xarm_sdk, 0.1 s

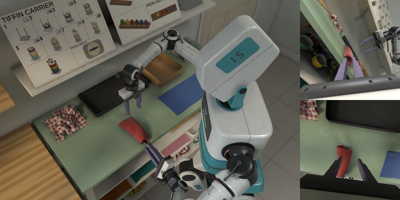R 463 -214 892, -1 0 -100, -74 -67 1, 62. L 378 -36 809, 55 -83 -2, -27 -21 94, 20. Base. Camera 360 675 1942, 1 -67 -74, -100 -2 0
right.set_servo_cartesian([463.3, -213.7, 892.3, 179.7, 0.1, -47.6])
right.set_gripper_position(409)
left.set_servo_cartesian([378.4, -35.8, 809.3, 91.4, -20.2, 33.2])
left.set_gripper_position(136)
base.move(0.0, 0.0, 0.0)

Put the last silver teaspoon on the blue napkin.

right.set_servo_cartesian([462.3, -214.7, 892.3, 179.7, 0.1, -46.6])
left.set_servo_cartesian([378.4, -34.8, 809.3, 91.5, -20.2, 33.2])
